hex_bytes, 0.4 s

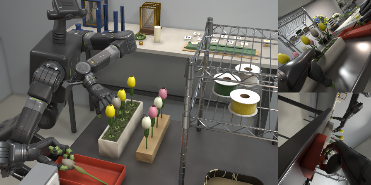R -238 780 910, 89 34 -29, 32 -5 95, 26, tips 15 25 124, 23 66 126, 6 66 125, -10 43 56, -22 42 51. L -131 785 1204, 30 89 -34, -58 46 67, 96, tips 15 12 123, 21 -107 124, 4 -107 125, -13 -107 122, -28 -104 102. Camera 840, 0 49 87, 100 0 0

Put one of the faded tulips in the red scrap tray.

800800800800800800B097F97478278178998267FF84980D8008008008008008008008008008008008000008008008008017E97EF80180F800800800800800800800
